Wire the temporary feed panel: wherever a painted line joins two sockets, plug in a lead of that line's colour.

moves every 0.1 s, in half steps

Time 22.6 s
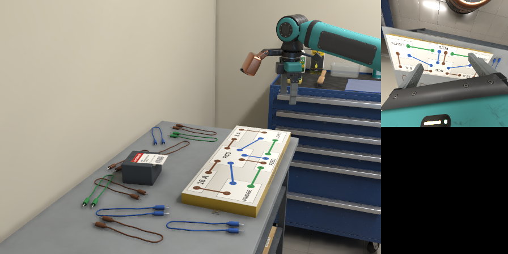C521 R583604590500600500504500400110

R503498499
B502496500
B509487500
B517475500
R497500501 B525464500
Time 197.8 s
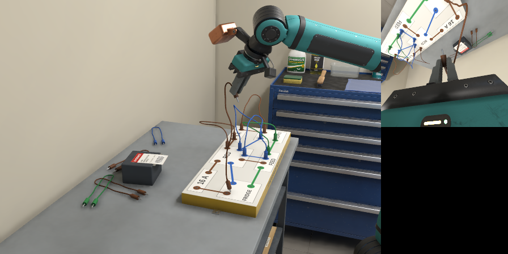C521 R533586551467587536426500433012

R535590591
R539590593
R544588586505500504500
R549586577508500507500
R554582566517500514500
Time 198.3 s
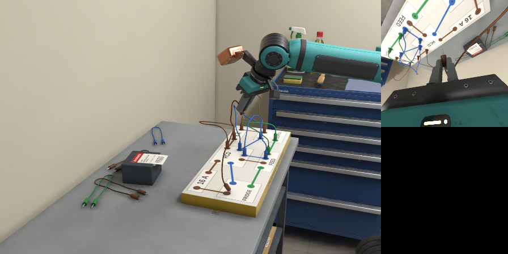C521 R542609572466586537426500433012

R561582558525500521500
R568586556533500528500
R572592555538500533500
R572596555539500536500
R570596550538500533500
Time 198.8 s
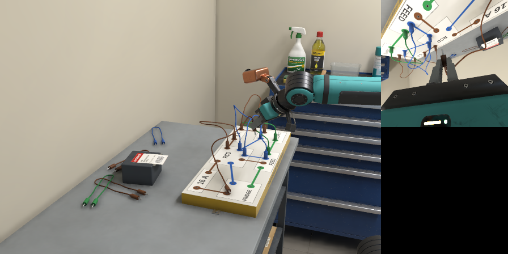C521 R555628585450567555426500433012

R560592543533500528500
R548586533525500521500
R531574521517500514500
R519560513
R508540507503500503500
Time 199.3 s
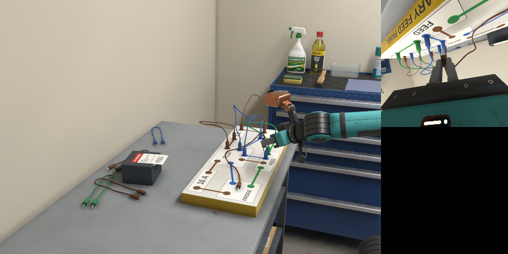C521 R565646591441548565426500433012

R503524503
hold
hold
hold
hold
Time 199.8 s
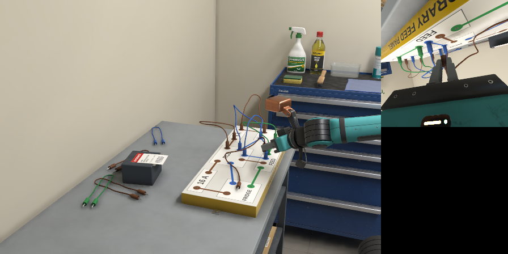C521 R565649592441548565426500433012

hold
R497500501
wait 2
R500498500
hold
R500498500
hold
R500504500
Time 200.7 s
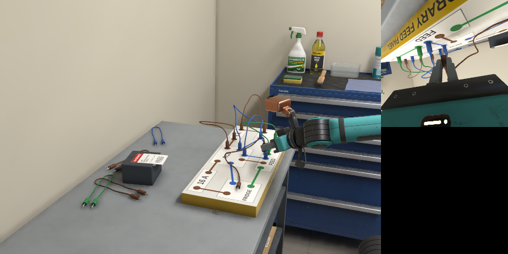C521 R565649592441548565426500433012

R501514498
R501524496
R501532496
R503532497
R503530499
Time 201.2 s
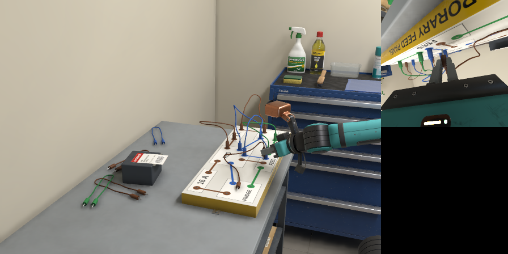C521 R565654591441548565426500433012

R502524501
R500526500
R500526500
R500530500
R500528500
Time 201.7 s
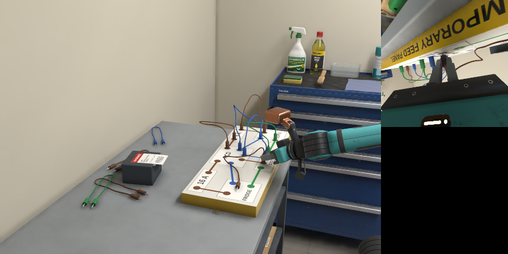C521 R565659591441547565426500433012

R499528502499500497500
R499524502
hold
hold
hold
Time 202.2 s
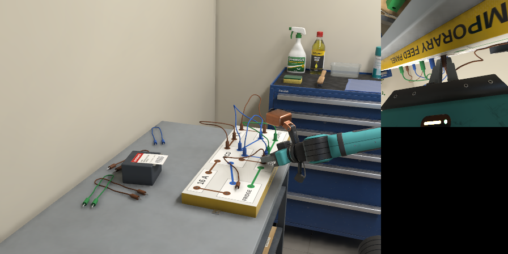C521 R565660591440545566426500432012

R500510500
R500498500494500494515
R500494500
hold
hold
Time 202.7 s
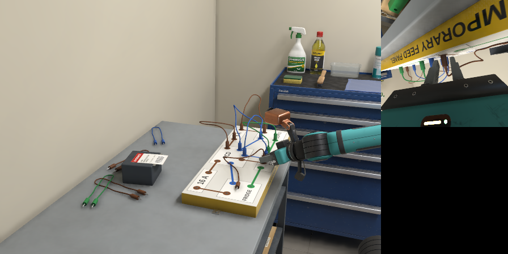C521 R565660591441548565426500432027

hold
hold
R505494497
R509488490
R517474480498502499500
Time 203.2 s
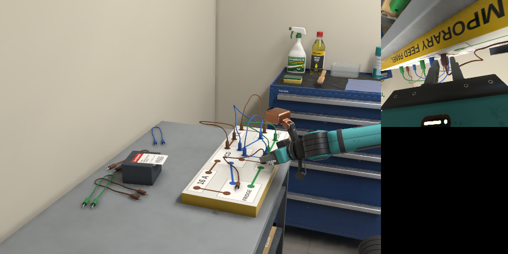C521 R566659591441548565426500433027

R521460473495504496500
R520440471489510490500
R514422469480516483500
R502406469468524477500
R492396472457528471500
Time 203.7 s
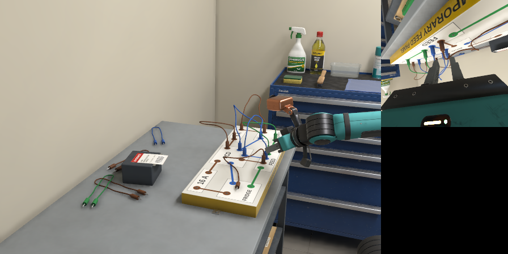C521 R569646585451559564421500439027

R485388474449532469500
R481388475445534467500
R476398471445534469500
R471418467444536473500
R463454458442536477500
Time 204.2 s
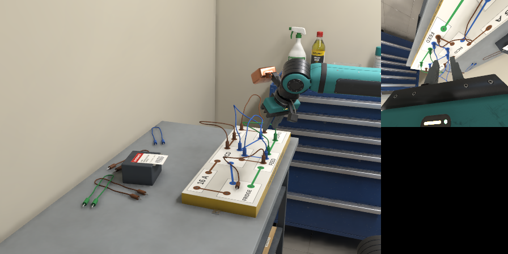C521 R565624578481589542408499461027

R455492452439536480500
R447530443439536482500
R442556439437536486500
R439570436439536488500
R438572433437536492500
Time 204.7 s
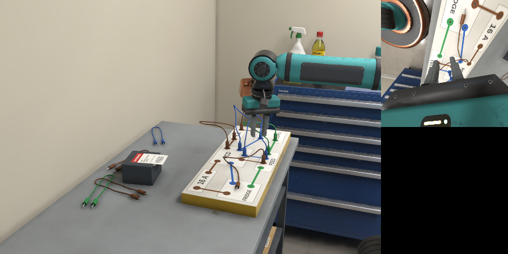C521 R554630566499600501401499487027

R436566431438536497500
R434560430439536501500
R439554436444532503500
R447550445453528503500
R460548462467520504500
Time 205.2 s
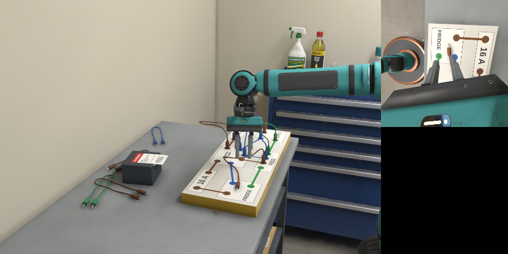C521 R541643551496592460401500511027

R475546475480514504500
R489536488
R497526495496504501500
R500514500
hold
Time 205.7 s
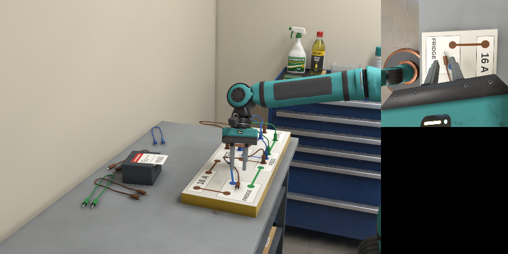C521 R537650548492587452401500517027

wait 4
R503498499
R503498497
hold
hold
hold
R503508499
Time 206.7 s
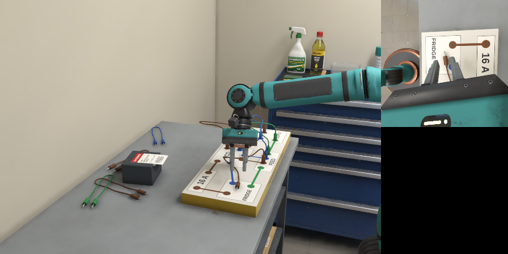C521 R538651548492588452401500517027

R503522499500498500500
R503538497
R503548497
R503550497
R505542497
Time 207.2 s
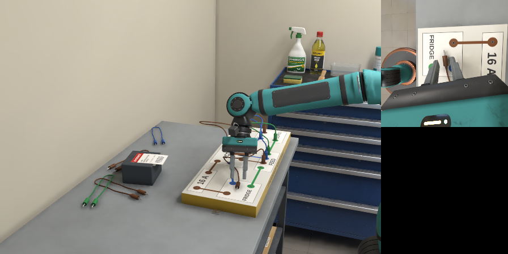C521 R538658548493587452401500516027

R503528499
R503516499
R502508501
hold
hold
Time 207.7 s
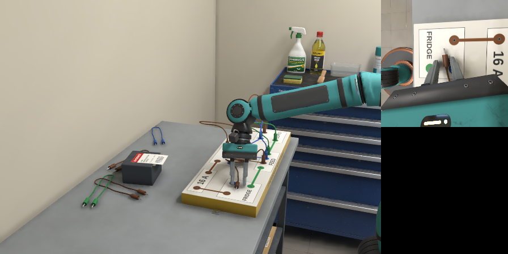C521 R538663548492587452401500516027

hold
R501498498499498502473
hold
hold
R503498499
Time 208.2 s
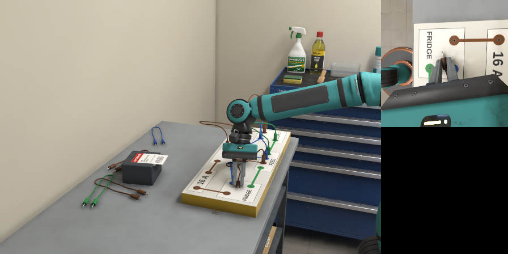C521 R538663547492587452401500515013

hold
hold
R503498499500502500516
hold
hold
hold
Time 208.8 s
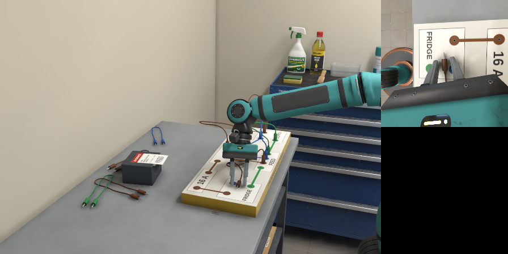C521 R538663547492587452401500516029

hold
hold
R502486501
R502472501
R502452501
R503440499
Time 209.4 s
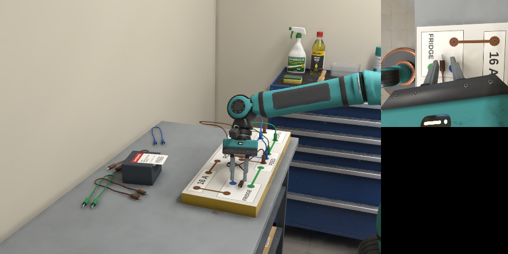C521 R538659548492587452401500516029

R503440499
R501452498
R501470498
hold
R503494499
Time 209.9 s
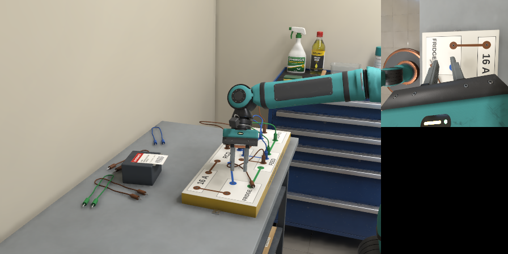C521 R538650547492587452401500516029

hold
hold
hold
hold
R506486500500494500500
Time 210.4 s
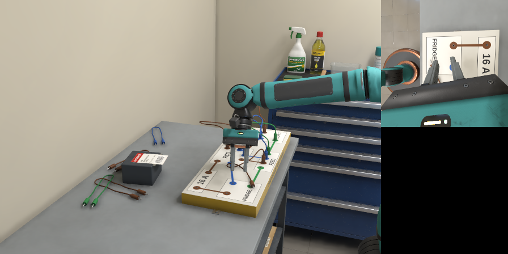C521 R538650547492587452401500516029

R512472502500488500500
R526460504500480500500
R540458507500472500500
R550472508502470501500
R552494509502470501500
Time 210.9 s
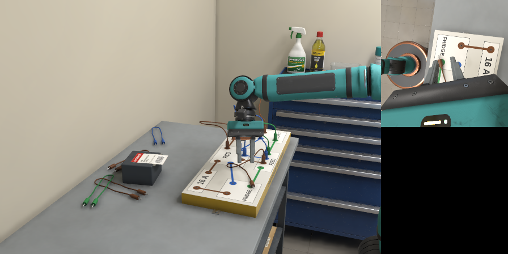C521 R545644549500588452400499499029

R542520505500478500500
R528536503500484500500
R516536503
R508526501
hold
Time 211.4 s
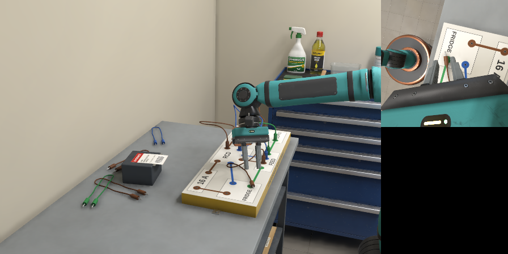C521 R549650550504588452401499490029

R503504499
hold
hold
hold
R501508498
R501522498500502500500
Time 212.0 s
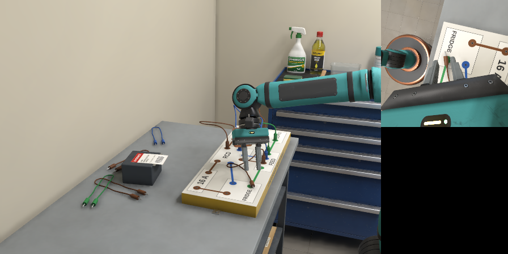C521 R549651549504588452401499490029

R501540498499502497500
R503550499
R502548501
R503540499
R503526499
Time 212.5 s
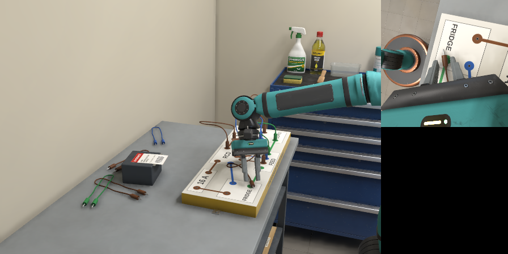C521 R549661549505587451400501491029

R503518499
hold
hold
hold
R500498500500502500471
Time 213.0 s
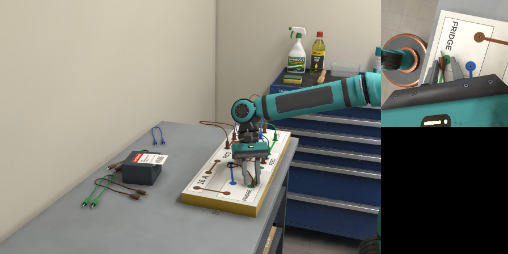C521 R549663549505587451400501491028

hold
hold
R503498499
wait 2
R503498499500500500510
R502498501500500500506
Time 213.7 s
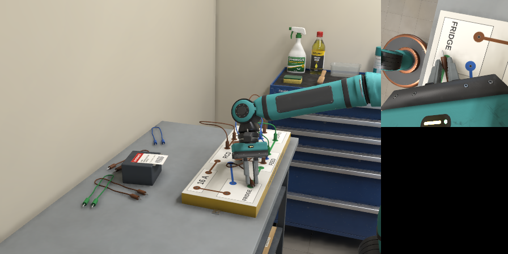C521 R549663549505587451400501492016

hold
hold
hold
hold
hold
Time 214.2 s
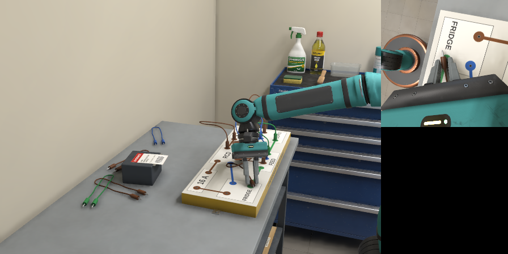C521 R549663549505587451400501492018

R501498503
R501498504
R501498504
R501498503
hold
